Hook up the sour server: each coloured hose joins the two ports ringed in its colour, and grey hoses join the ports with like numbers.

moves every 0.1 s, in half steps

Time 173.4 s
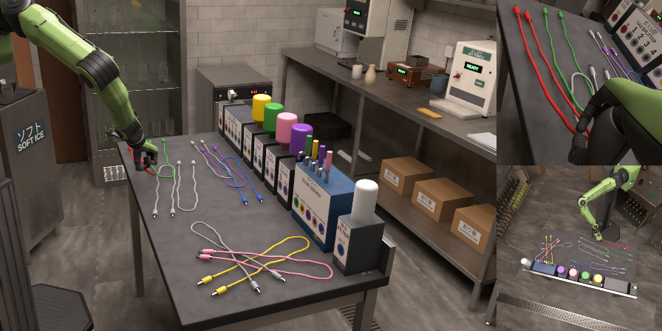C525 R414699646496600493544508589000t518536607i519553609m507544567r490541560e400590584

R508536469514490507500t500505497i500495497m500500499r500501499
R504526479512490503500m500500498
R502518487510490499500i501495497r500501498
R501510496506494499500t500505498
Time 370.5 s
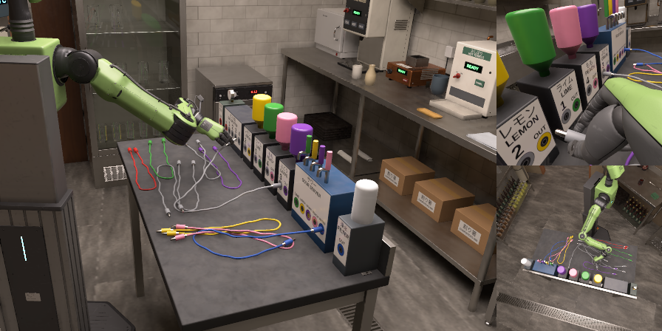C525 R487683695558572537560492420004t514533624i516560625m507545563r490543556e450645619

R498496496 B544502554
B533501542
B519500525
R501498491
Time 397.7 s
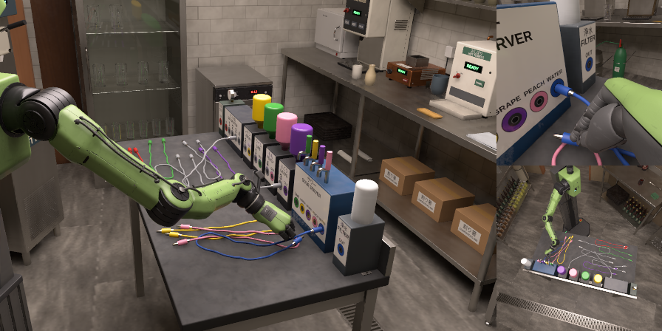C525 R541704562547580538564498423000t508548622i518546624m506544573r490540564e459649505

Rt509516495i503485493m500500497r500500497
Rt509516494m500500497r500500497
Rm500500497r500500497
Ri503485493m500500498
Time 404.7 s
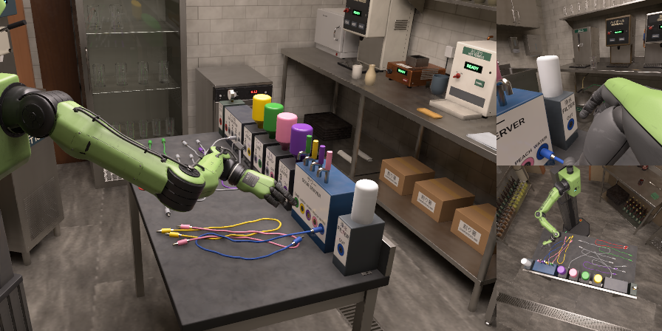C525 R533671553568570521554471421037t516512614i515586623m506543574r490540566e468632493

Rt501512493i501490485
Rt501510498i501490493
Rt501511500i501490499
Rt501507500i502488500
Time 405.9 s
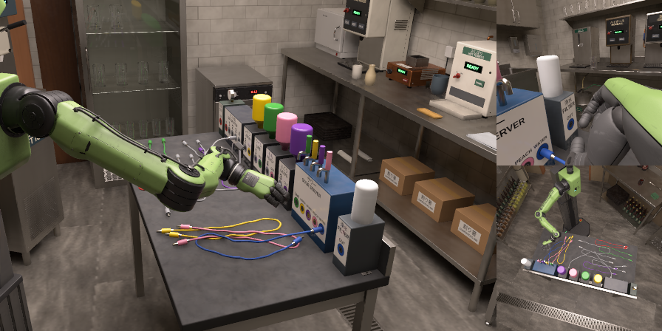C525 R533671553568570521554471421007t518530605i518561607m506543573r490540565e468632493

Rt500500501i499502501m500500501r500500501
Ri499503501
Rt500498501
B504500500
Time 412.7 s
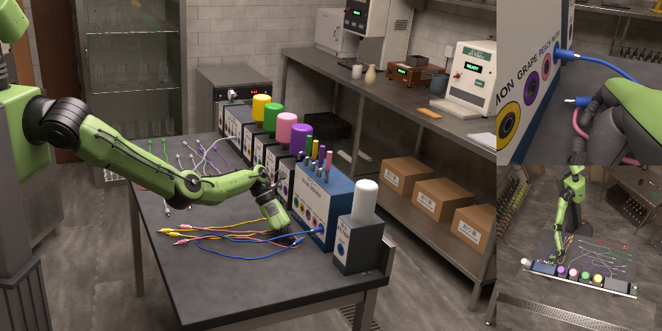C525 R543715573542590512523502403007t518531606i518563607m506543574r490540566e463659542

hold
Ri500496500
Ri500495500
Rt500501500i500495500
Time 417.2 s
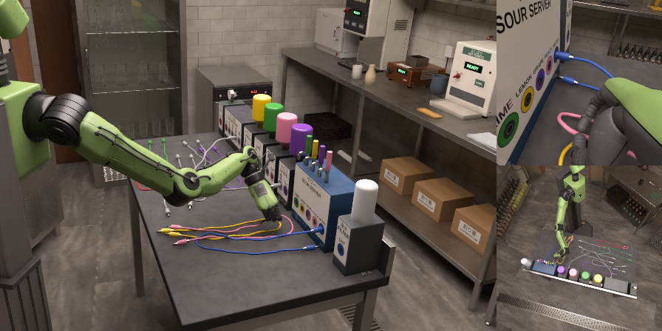C525 R533704585540591515524506403000t517536607i519553608m507543568r490542560e462658545

R498458499e500458500
R498450499e501454498
R498444499e503454499
R500446500e503454499
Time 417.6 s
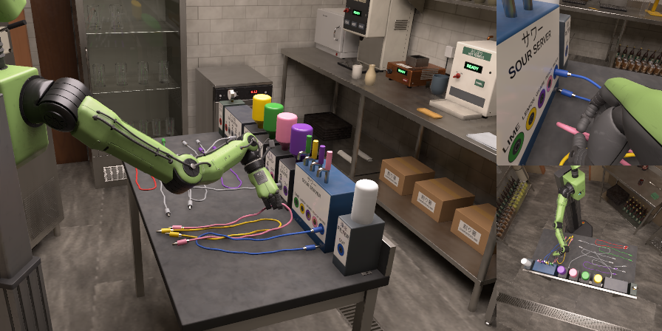C525 R533694585540591515524505403000t517536607i519553608m507543568r490542560e462648544

R500454500e500456500
R501458498e500458500
R498456499e500456500
R498454499e500456500
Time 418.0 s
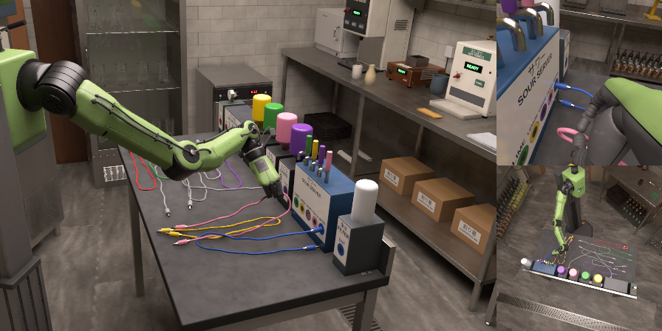C525 R533683585540591515524505403000t517536607i519553608m507543568r490542560e462638544

R500456500e500456500
R500454500e500456500
R498454499e500456500
R498454499e500456500
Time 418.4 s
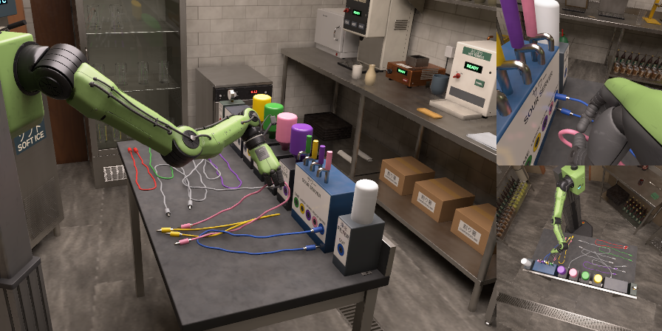C525 R533673585540591515524505403000t517536607i519553608m507543568r490542560e462628544

R500454500e500456500
R500454500e500456500
R498458499e500458500
R498464499e498458499
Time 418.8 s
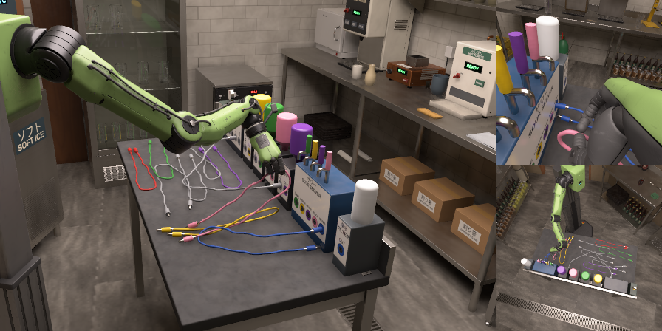C525 R533663585540591515524505403000t517536607i519553608m507543568r490542560e462618544

R500474500e497466501
R500484500e500482500
hold
hold
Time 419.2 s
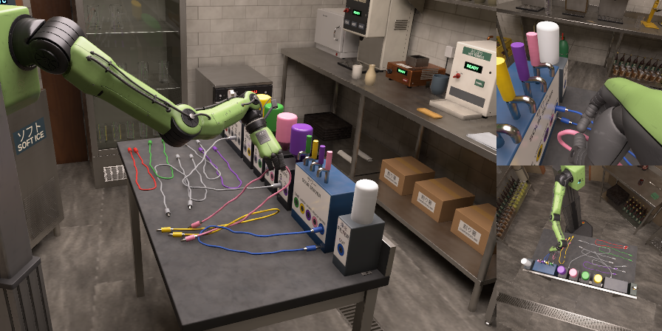C525 R533661585540591515524506403000t517536607i519553608m507543568r490542560e462614544

hold
hold
hold
hold
R502484501496498507500
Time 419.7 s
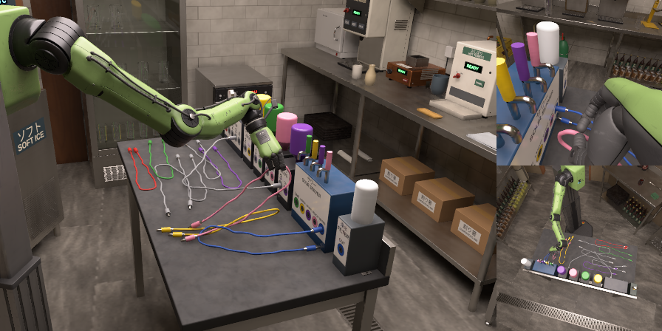C525 R533661585540591515524506403000t517536607i519553608m507543568r490542560e462614544

R503466502490494515500
R504452505487490523500
R502442504485488526500
R503436502486482524500
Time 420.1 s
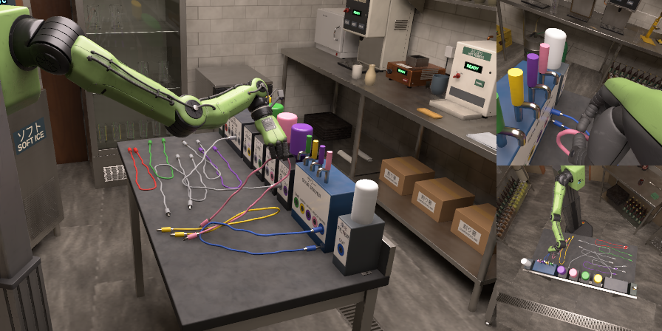C525 R533653585527596510529502404000t517536607i519553608m507543568r490542560e464608550

R504436501487476520500
R503448499488472514500
R502458501488468507500
R499466502489466502500i501496498m500501499
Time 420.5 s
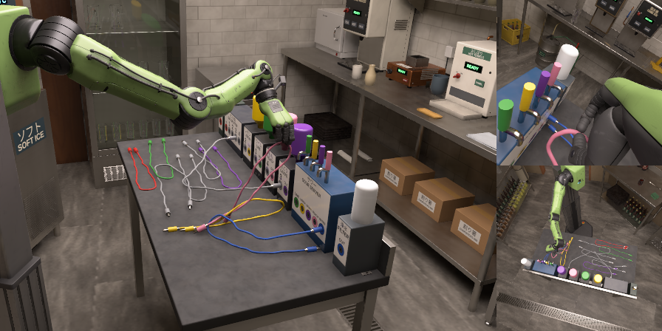C525 R533640585512599503549497413000t517536607i519553608m507543568r490542560e467604549

R499468502488468499500t501504498r500500499
R497468501488470497500t501505498m500501498r500500498
R497466501489472495500
R497464501490472493500m500500498r500501498
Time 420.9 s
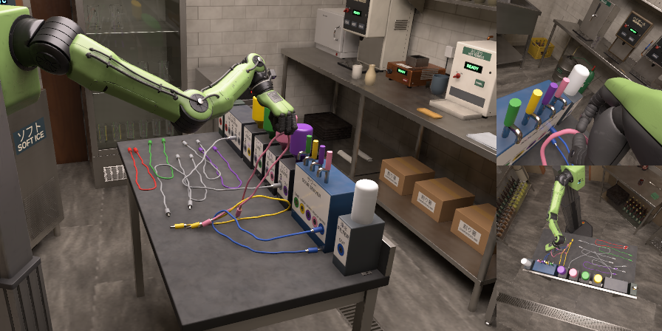C525 R533633585514599498568489427000t518536607i519553608m507544566r490542559e469604544

R496462502490472493500i500496498
R496460502491474492500
R496456502491476492500
R496454502491478489500
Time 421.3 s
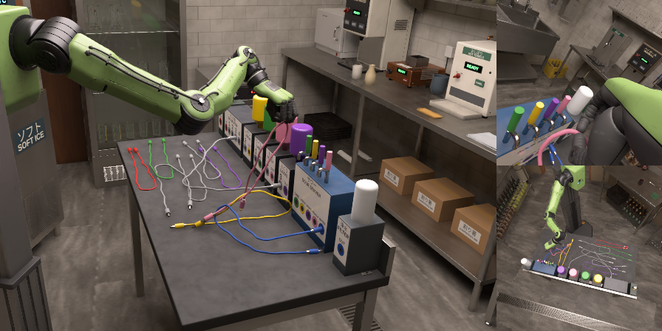C525 R532626585520598494579480442000t517536607i519553608m507544565r490543557e471602538

R496452502491480489500
R494450501491482489500
R494448501492482490500
R496448502493484488500
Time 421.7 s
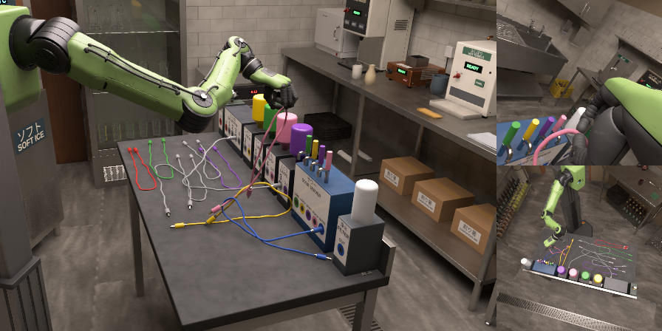C525 R532613586530595491585469458000t517536607i519553608m507544565r490543557e473599533

R497450501493484488500
R497452501492486490500
R497454501494488491500
R497456501496490492500
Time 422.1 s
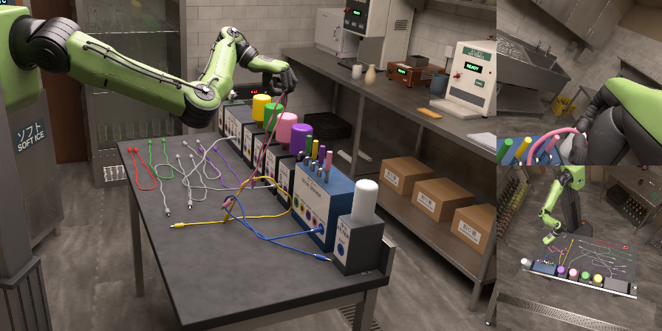C525 R532603586539591489586460469000t517536607i519553608m507544565r490543557e475594530

R497458501496492492500
R497460501496492492500
R498464499496494495500t500506497i501496498
R500466500496494495500
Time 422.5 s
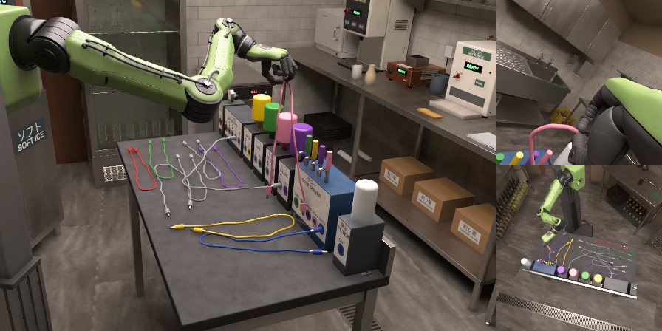C525 R532594586544589489585454475000t518536607i519552608m507544565r490543557e477590529

R499468502496494495500
R497472501498496496500
R498474499498496496500
R498476499498496496500
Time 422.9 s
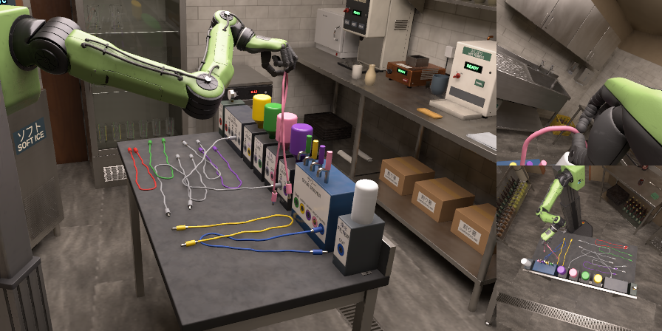C525 R532588586548587489585451480000t518536607i519552608m507544565r490543557e478588529

R497478501498496496500
R497486501
hold
hold
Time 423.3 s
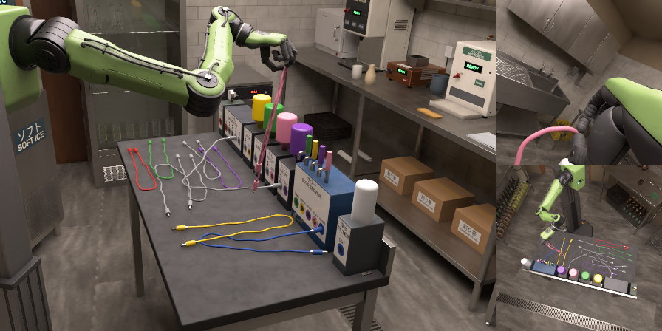C525 R531585586549586489584449482000t518536607i519552608m507544565r490543557e478587528

hold
hold
hold
R499500502501500503500
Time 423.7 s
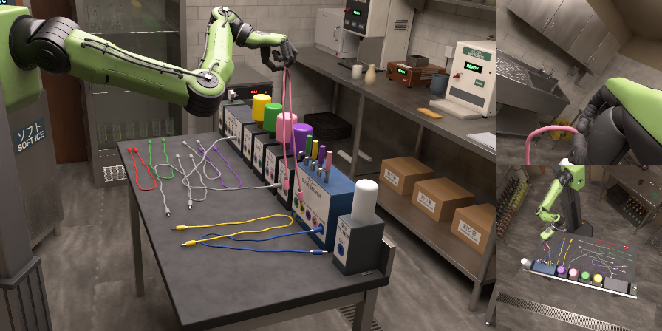C525 R532585586549586489584450482000t518536607i519552608m507544565r490543557e478587528

R498500506502500504500
R497500515506498506500
R495500523506496509500
R491498532508494513500
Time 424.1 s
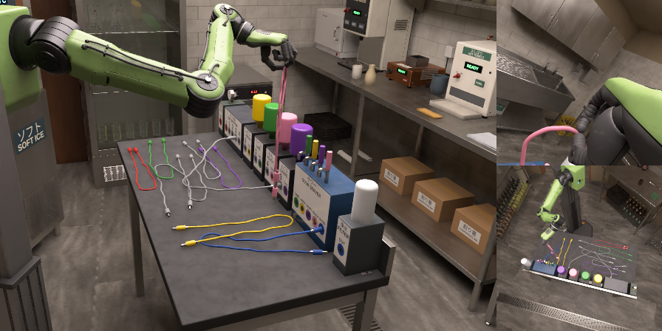C525 R531585589545589492587454481000t518536607i519552608m507544565r490543557e477589532

R488496540509492516500
R487496549509490518500
R487498556510488521500
R483498566509484523500
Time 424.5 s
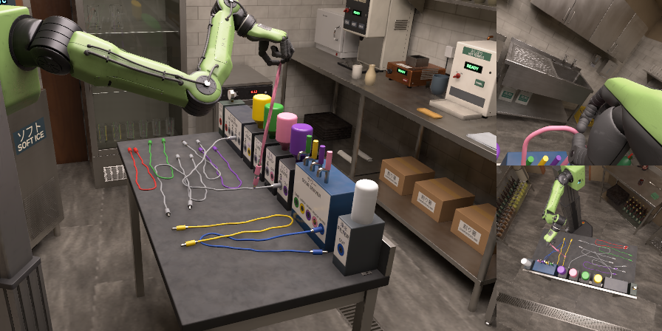C525 R528585599532595502594468485000t518536607i519552608m507544565r490543557e474592545

R482498574507480522500
R478498584507478522500
R476498590507476522500
R477496585505476518500
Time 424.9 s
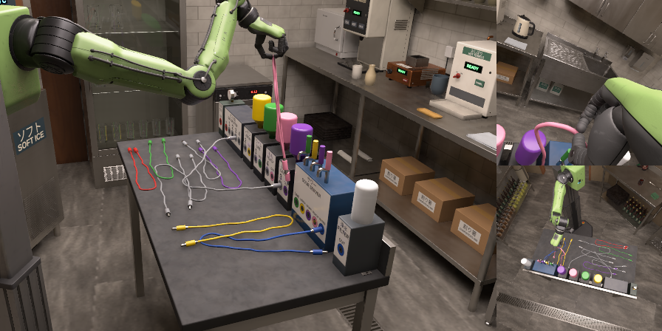C525 R523585618514598511599486500000t518536607i519552608m507544565r490543557e469590562

R477496578506478513500
R480498571504480508500
R484498561504482505500
R485498552503484502500
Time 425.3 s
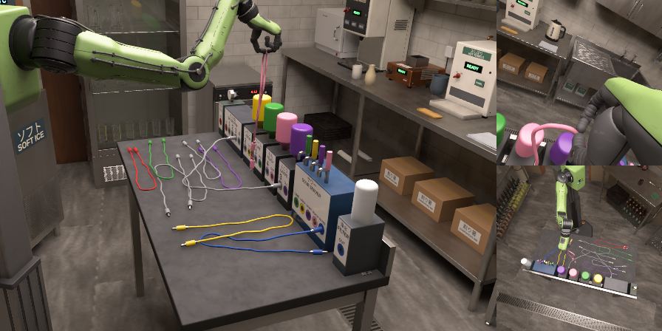C525 R519585633504599515599493515000t518536607i519552608m507544565r490543557e463587574

R487498544503486502500
R490500537502490501500
R491498528503492499500
R493498517503494499500
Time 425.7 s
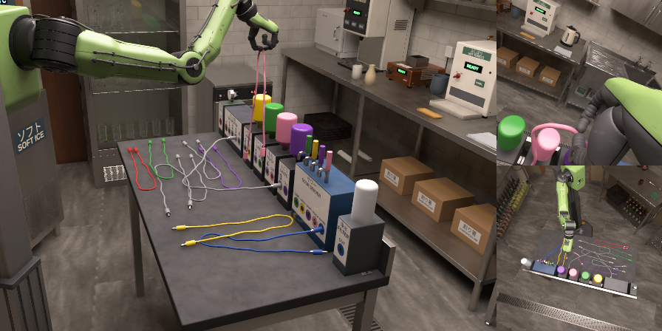C525 R516585642502599517597494523000t518536607i519552608m507544565r490543557e461585578

R495502511500496500500
R494524506495498504500
R490550501489500505500
R485572497486498507500
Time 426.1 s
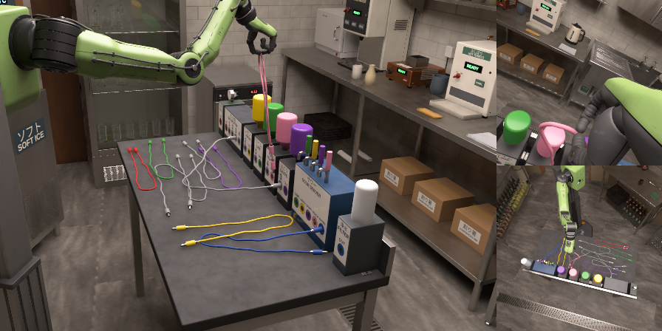C525 R515590643500599514597497525000t518536607i519552608m507544565r490543557e459586579

R477584495483498508500
R463582487482498509500t500505497
R448574480481498507500t500504498i500497499m500500501r500499501
R434566476483496503500m500500502r500499502
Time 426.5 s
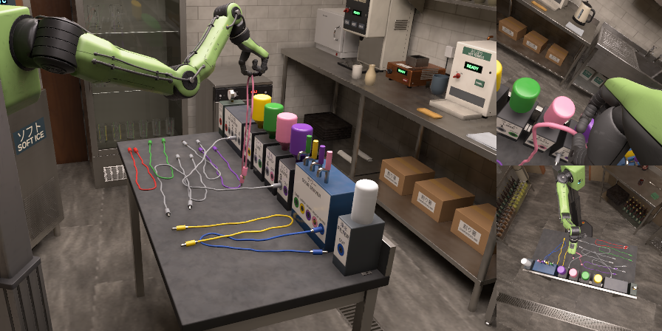C525 R507608640494600500596506527000t518536607i519552608m507544565r490542558e456596577

R427560473487494501500
R425558472491490496500m500500502
R428558471494488494500i501496498r500500501
R428560471499488494500t501505497
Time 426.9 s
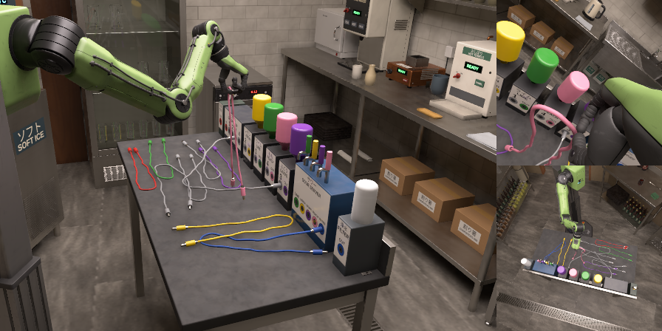C525 R491621634497600493594506533000t518537607i519552608m507544567r490542559e452611569

R427562473501488496500i501496497m500500499r500500499
R428564474503488499500
R431566474502490501500
R433568475501492506500i500496498m500500499
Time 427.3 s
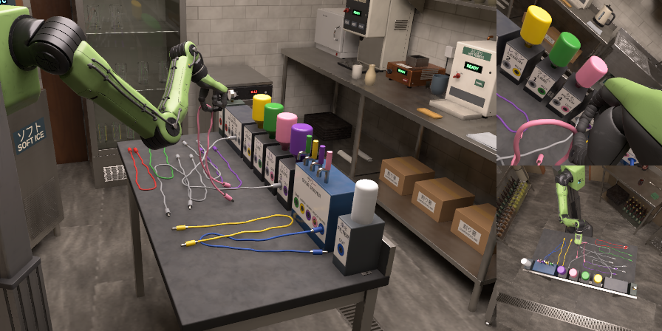C525 R476636628499600494591503541000t518537607i519552608m507544566r490542559e445625557

R434570476502494508500t500504498i500497498m499500500
R436572477501496510500m500500501r500500501
R439572476499496512500
R439572476501496513500m500500501
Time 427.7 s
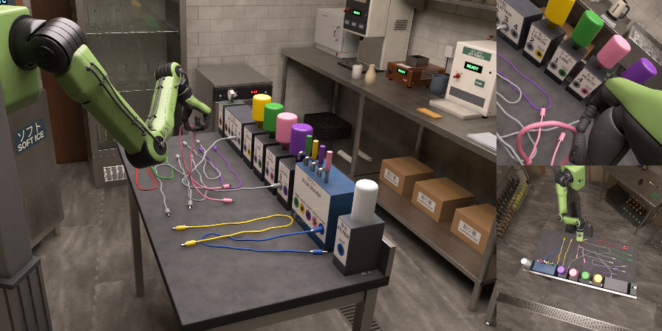C525 R462651622493600495589509545000t517537607i519552608m507544567r490542559e437634547

R439574476501496513500m500500501r500500501
R441574477501494513500
R443576477502494511500
R443576477502494511500
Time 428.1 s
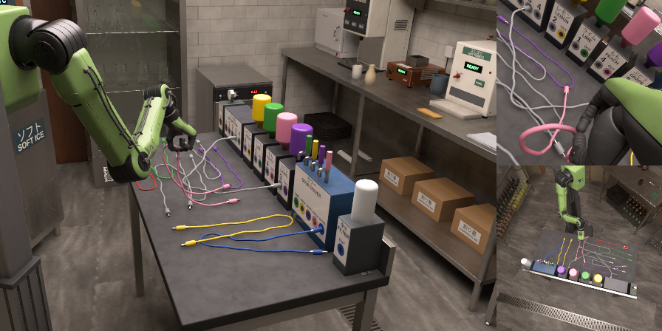C525 R449668617484599496586516548000t517537607i519552608m507544567r490542560e428641537

R443576477501492513500
R442576479502492511500
R442576479504492512500
R442576476504490512500
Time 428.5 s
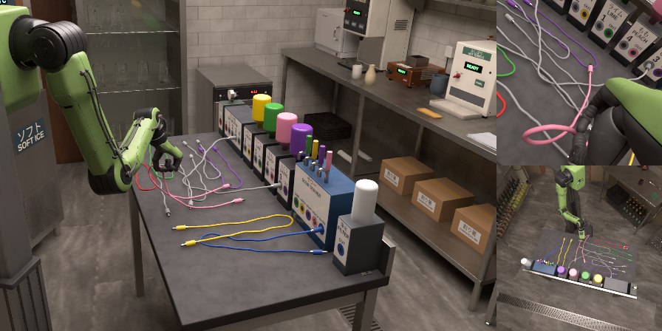C525 R438682613476597496582522553000t517537607i519552608m507544567r490542560e417644527

R440572475505488511500
R445566478504488508500
R453560481506488506500
R464548486508488503500
